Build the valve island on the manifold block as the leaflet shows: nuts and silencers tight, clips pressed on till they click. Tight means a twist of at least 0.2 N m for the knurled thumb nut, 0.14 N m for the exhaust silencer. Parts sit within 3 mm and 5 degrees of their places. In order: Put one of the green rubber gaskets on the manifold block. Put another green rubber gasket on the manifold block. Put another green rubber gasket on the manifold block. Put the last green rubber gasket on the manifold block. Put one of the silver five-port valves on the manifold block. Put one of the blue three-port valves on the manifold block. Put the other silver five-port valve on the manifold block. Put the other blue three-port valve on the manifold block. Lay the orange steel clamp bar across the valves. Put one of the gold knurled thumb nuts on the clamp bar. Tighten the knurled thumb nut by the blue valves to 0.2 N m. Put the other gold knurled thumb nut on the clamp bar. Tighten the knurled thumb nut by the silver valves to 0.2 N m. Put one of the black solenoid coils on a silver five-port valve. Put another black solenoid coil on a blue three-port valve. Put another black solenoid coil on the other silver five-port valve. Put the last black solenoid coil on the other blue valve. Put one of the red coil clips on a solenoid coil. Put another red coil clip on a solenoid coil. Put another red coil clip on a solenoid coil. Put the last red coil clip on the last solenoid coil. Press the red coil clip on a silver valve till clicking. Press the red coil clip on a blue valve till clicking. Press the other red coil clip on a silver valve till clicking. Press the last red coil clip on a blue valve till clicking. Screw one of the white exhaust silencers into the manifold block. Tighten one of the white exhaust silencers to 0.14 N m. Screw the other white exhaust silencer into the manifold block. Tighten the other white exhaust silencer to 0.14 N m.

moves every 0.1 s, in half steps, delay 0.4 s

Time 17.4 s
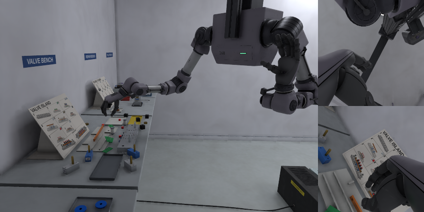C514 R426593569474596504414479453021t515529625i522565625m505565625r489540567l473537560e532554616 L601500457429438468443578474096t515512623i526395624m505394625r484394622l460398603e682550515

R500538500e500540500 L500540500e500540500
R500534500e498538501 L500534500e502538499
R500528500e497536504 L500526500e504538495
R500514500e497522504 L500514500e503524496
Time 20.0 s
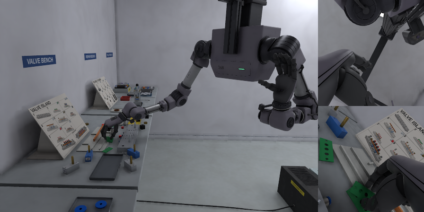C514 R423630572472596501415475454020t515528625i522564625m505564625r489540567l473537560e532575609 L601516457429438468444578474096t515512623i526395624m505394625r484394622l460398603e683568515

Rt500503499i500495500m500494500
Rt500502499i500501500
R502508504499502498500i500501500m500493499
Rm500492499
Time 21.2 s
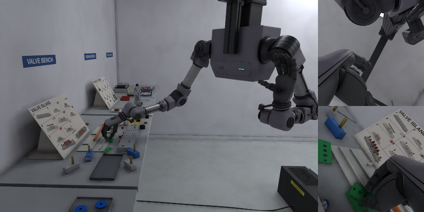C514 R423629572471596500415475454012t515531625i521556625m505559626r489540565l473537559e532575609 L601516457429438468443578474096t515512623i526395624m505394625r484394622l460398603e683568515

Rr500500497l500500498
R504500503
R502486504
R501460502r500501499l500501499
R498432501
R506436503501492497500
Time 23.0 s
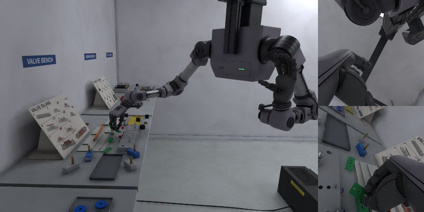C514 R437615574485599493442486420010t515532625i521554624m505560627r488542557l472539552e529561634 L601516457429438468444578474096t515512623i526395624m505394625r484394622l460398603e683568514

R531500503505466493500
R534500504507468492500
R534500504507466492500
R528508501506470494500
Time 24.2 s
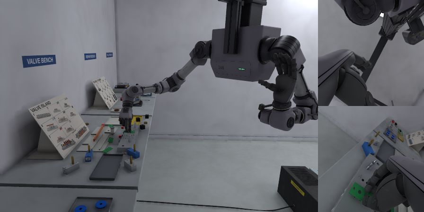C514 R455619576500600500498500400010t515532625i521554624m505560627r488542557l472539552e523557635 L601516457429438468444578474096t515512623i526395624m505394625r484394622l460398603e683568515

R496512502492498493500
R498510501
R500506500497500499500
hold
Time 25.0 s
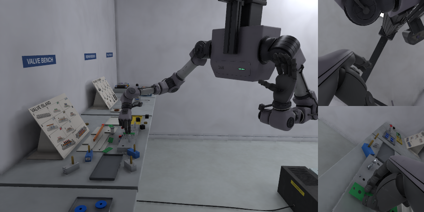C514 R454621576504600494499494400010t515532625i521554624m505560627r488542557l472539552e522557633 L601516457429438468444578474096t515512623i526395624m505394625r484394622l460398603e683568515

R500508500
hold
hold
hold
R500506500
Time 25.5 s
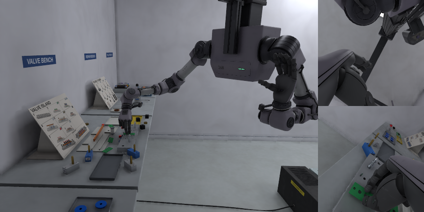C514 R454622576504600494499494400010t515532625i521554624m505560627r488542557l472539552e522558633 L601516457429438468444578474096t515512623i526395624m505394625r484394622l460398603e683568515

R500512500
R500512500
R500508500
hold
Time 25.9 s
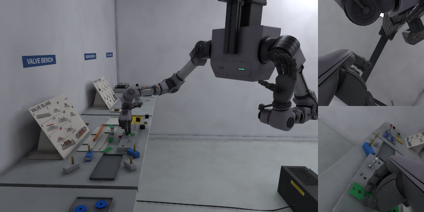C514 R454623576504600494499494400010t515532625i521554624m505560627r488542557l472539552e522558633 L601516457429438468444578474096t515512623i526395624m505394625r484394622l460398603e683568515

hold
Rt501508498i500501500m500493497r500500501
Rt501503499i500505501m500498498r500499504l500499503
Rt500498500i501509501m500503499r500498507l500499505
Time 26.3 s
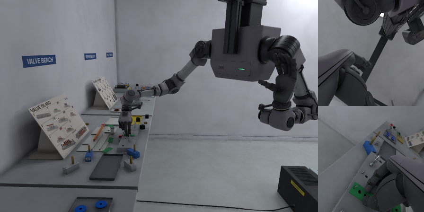C514 R454625576504600494499494400010t515532625i521554624m505560627r488542557l472539552e523559631 L601516457429438468443578474096t515512623i526395624m505394625r484394622l460398603e683568515

Rt500496500i501510501m500504499r500498507
R500502500m500505499r500499505l500499505
Rt500496500m500503500
Rt500496500m500501500
Rt500496500
R500486500t500496501
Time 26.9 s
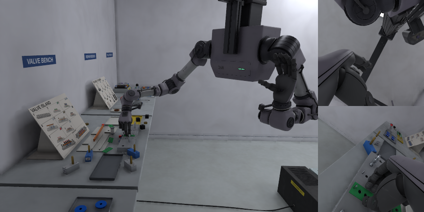C514 R454625576504600494499494400017t515531624i522563625m505563626r489540565l473538557e523559631 L601516457429438468443578474096t515512623i526395624m505394625r484394622l460398603e683568515

R500460500
R496454497498510501500t500500501
R490472494496524500500t500502500
R488488491494532501500
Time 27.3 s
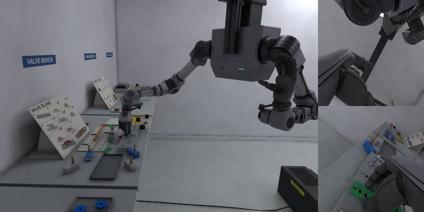C514 R454625576504600494499494400022t515528624i522565626m505565625r489540566l473537560e523559631 L601516457429438468444578474096t515512623i526395624m505394625r484394622l460398603e683568515

R487492489495536503500
R488494491495536503500
R488496491494536506500
R487496489494536506500
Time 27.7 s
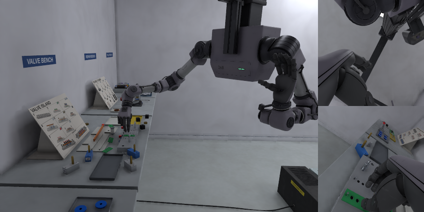C514 R453617575503600491487492401023t515528625i522565626m505565625r489540566l473537560e523555637 L601516457429438468444578474096t515512623i526395624m505394625r484394622l460398603e683568514

R487496489496536505500
R487496489497536506500
R487494489497538506500
R490496490497538506500
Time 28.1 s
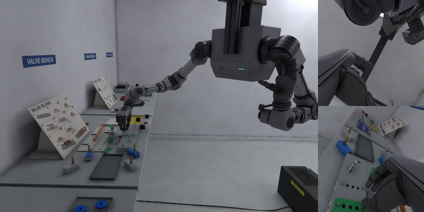C514 R450616573497599487461487409022t515528625i522565626m505565625r489540566l473537560e527554641 L601516457429438468444578474096t515512623i526395624m505394625r484394622l460398603e683568514

R487496489497536506500
R487496489498536505500
R486496487499536507500
R488496486499536507500
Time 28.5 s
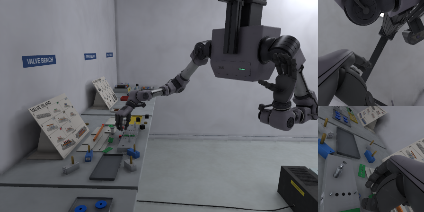C514 R447615570490599486438483424022t515528625i522565626m505565625r489540566l473537560e533559640 L601516457429438468444578474096t515512623i526395624m505394625r484394622l460398603e683568515

R489496488499538507500
R487496489499538507500
R486498487501536506500
R486498487501536506500
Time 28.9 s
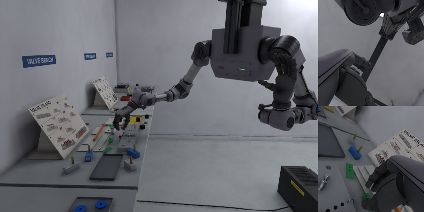C514 R443614568482598488420478444022t515528625i522565626m505565625r489540566l473537560e539568632 L601516457429438468443578474096t515512623i526395624m505394625r484394622l460398603e682568515

R486496487502538508500
R487496489503536505500
R490498490503530505500
R493498492502520504500
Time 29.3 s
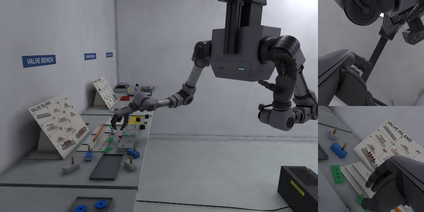C514 R440612565475597493409474468022t515528625i522565626m505565625r489540566l473537560e544576620 L601516457429438468443578474096t515512623i526395624m505394625r484394622l460398603e682568515

R498500496501508502500
hold
hold
hold
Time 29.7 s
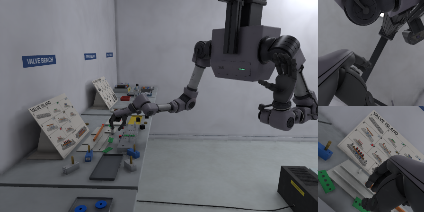C514 R438611563470595501405470491022t515528625i522565626m505565625r489540566l473537560e546581606 L601516457429438468443578474096t515512623i526395624m505394625r484394622l460398603e682568515

B499496500
B496486500
B493475500
B492472500
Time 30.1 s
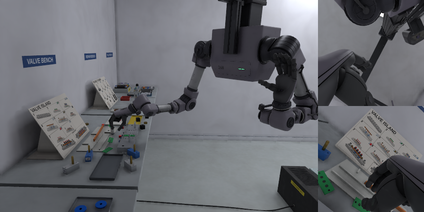C514 R437611563469595502405470492022t515528625i522565626m505565625r489540566l473537560e546581604 L601516457429438468443578474096t515512623i526395624m505394625r484394622l460398603e683568515

B494481500
hold
hold
hold
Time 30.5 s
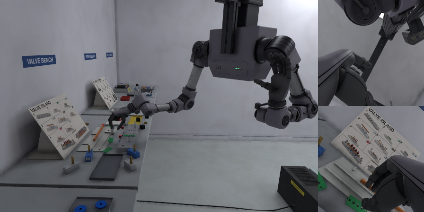C514 R435611570469595502405470492022t515528625i522565626m505565625r489540566l473537560e544581610 L598516464429438468444578474096t515512623i526395624m505394625r484394622l460398603e680568520

hold
hold
hold
hold
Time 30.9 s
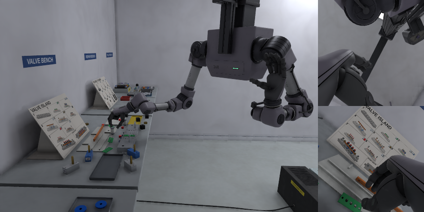C514 R434612573469595501405470492022t515528625i522565626m505565625r489540566l473537560e542581615 L597516467429438468444578474096t515512623i526395624m505394625r484394622l460398603e679568525

hold
R486520496497500499500
R474540494
R477556495
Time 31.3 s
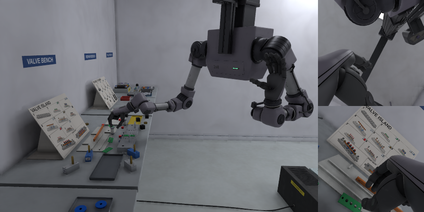C514 R434611573469595502405470492022t515528625i522565626m505565625r489540566l473537560e542581615 L597516467429438468444578474096t515512623i526395624m505394625r484394622l460398603e679568525

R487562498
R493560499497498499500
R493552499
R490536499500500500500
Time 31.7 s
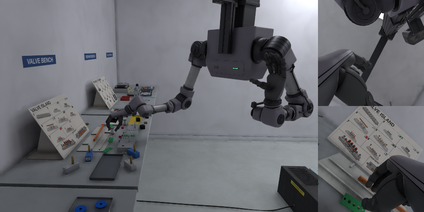C514 R430617572470595500405470493022t515528625i522565626m505565625r489540566l473537560e540581613 L597516467429438468443578474096t515512623i526395624m505394625r484394622l460398603e679568525

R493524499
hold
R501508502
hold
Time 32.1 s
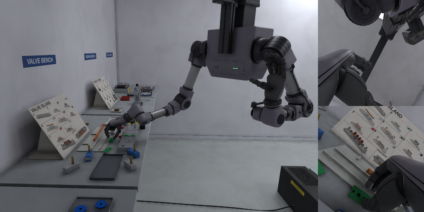C514 R428630572470596500405471492022t515528625i522565626m505565625r489540566l473537560e539581609 L597516468429438468444578474096t515512623i526395624m505394625r484394622l460398603e679568525

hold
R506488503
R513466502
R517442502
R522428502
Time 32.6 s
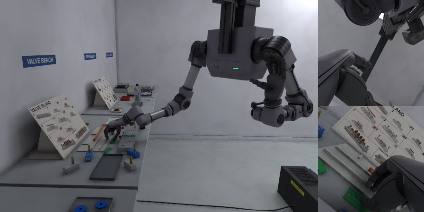C514 R427631571471596499405471492021t515529624i522565626m505565625r489540566l473537560e538581608 L597516468429438468443578474096t515512623i526395624m505394625r484394622l460398603e679568525

R522430499
R520440498500500500500
R512466500
hold
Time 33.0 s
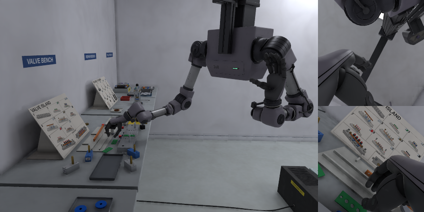C514 R430624572470595500405470492022t515529625i522565626m505565625r489540566l473537560e540581610 L597516467429438468444578474096t515512623i526395624m505394625r484394622l460398603e679568525

hold
hold
hold
Rt500496501i500506501m500496497
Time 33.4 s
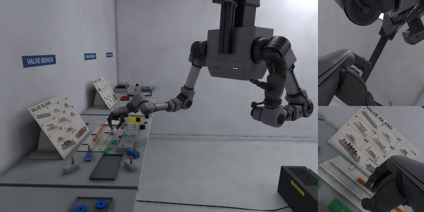C514 R434612572470595500405470492022t515529625i522565626m505565625r489540566l473537560e542581614 L597516467429438468444578474096t515512623i526395624m505394625r484394622l460398603e679568525

Rt500484502i502519503m500485486
Rt500470501i503531501m500479468
Rt500466498i503532498m500483457
Rt500474496i502521496m500493468
hold
Rm500500495
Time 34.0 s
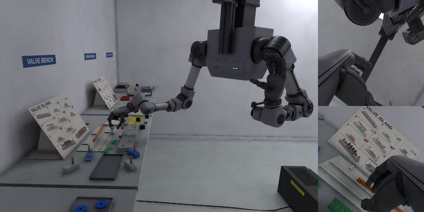C514 R434612572470595500405470492027t515524626i523572627m505559621r489540566l473537560e542581614 L597516467429438468444578474096t515512623i526395624m505394625r484394622l460398603e679568525

Rm500501496
hold
R500500500500502500500t501507501i500498500
R499500503497508499500t500510501i499494500
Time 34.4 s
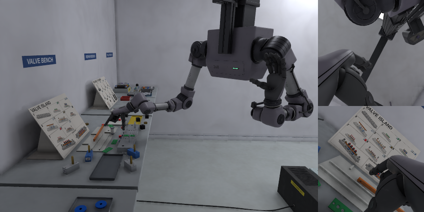C514 R434612572470595500405470492068t515490624i526602625m505543578r489540566l473537560e542581614 L597516467429438468444578474096t515512623i526395624m505394625r484394622l460398603e679568525

R498500505496516500500t500513501i499492500
R499500507494520501500t500511500i499492499
R502500508494520501500t500511500i499492499
R501500506496516500500t500511500i499491500
R500500504497512499500t500511500i499490500
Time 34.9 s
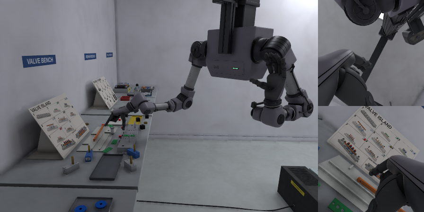C514 R434612572470596500405470495063t515494624i525599626m505544575r489540566l473537560e542581614 L597516467429438468444578474096t515512623i526395624m505394625r484394622l460398603e679568525

R499500503t500512500i499489500
Rt500510500i499489500
Rt500508500i499489500
Rt500507500i499489500
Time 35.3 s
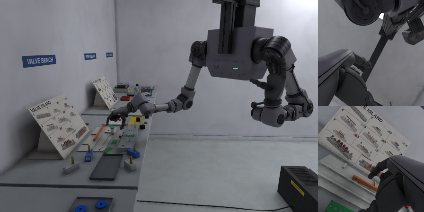C514 R434612574470595500405470510043t515508624i524588625m505544575r489540566l473537560e542582612 L597516468429438468444578474096t515512623i526395624m505394625r484394622l460398603e679568525

Rt500507500i499490500
Rt500504500i500495500
Rt500503500i500496500
Rt500500499
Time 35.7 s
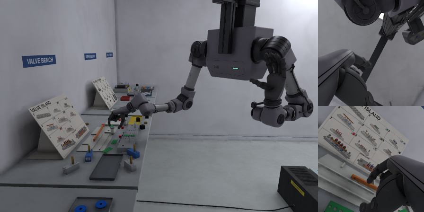C514 R434612574470595500405470512024t515520624i523574626m505544575r489540566l473537560e542582611 L597516468429438468444578474096t515512623i526395624m505394625r484394622l460398603e679568525

Rt500499500i500499500
Rt500502500
Rt500504500i500496499m500500499r500500499l500500499
Rt500500501i500499500r500501500
Rt500501500i500501500l500501500
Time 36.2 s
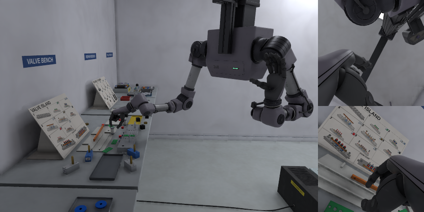C514 R434612574470595500405470512013t515526624i522564626m505544575r489540566l473537560e542582611 L597516467429438468444578474096t515512623i526395624m505394625r484394622l460398603e679568525

Rr500500501l500500501
R499502498498502496500i500501500m500500501
R496508493499506487500
R493512488499508478500
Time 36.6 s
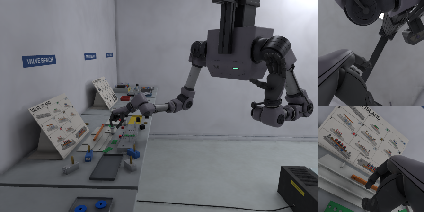C514 R434612574470595500405470512010t515528625i522562625m505544574r489540566l473537559e542582611 L597516467429438468444578474096t515512623i526395624m505394625r484394622l460398603e679568525

R494514485498510471500
R494522485499510469500
R495540487498508471500
R497556490498506480500
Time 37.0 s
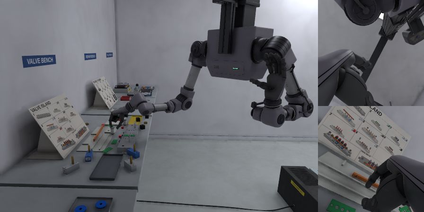C514 R433613573477597500404477515010t515529624i522564625m505544575r489540566l473537560e540582609 L597516468429438468444578474096t515512623i526395624m505394625r484394622l460398603e679568525

R500564496500504491500
R502562499
R500546500500500500500
R500532500
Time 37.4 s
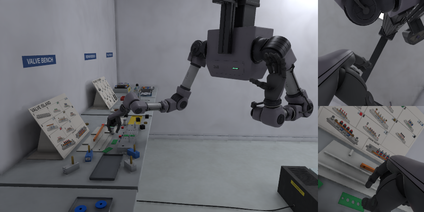C514 R433620570498600500402498522010t515529624i522564625m505544575r489540566l473537560e532580601 L597516467429438468443578474096t515512623i526395624m505394625r484394622l460398603e679568525

R499514498
R500504500
hold
hold
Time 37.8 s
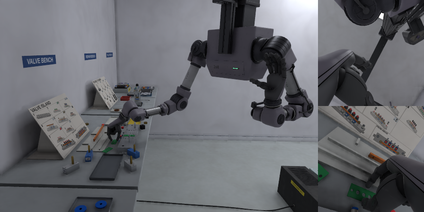C514 R433632570500600500403501523010t515529624i522564625m505544575r489540566l473537560e532579598 L597516467429438468444578474096t515512623i526395624m505394625r484394622l460398603e679568525

Rt500502500i500499500
Rt500504500i500496500
hold
Rt500505500i500496500
Rt500505500i500495500
Rt500505500i499495500
Rt500505500i499494500
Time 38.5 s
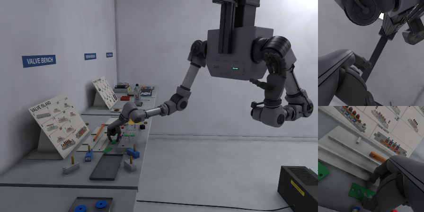C514 R433633570500600500403500523009t515530624i522563625m505544575r489540566l473537560e532580598 L597516467429438468443578474096t515512623i526395624m505394625r484394622l460398603e679568525

Rt500501500i499493500
Ri499492499
Rt500505499i499494498m500500499l500500499
Rt501510497i499491496m500500497r500500497l500500498
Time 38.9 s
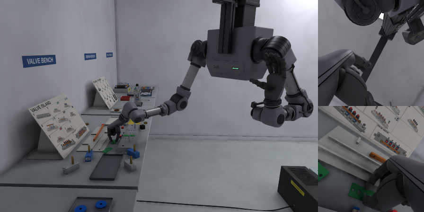C514 R433633570500600500403500523003t515534625i522559626m505544575r489540566l473537560e532580598 L597516467429438468443578474096t515512623i526395624m505394625r484394622l460398603e679568525

Rt501511497l500500497
Rm500500497r500500497
Rm500500497r500500497l500500497
Rm500500497r500500497
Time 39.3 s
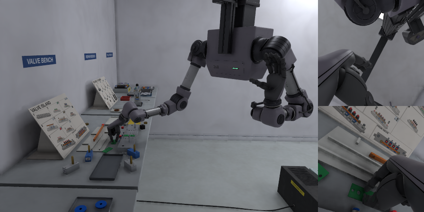C514 R433632570500600500403500523002t515533625i521556627m505544575r489540566l473537560e532580598 L597516467429438468443578474096t515512623i526395624m505394625r484394622l460398603e679568525

Rm500500497r500500497l500500498
Rm500500497r500500497l500500498
R502500499
R502486499m500500497r500501498l500501498
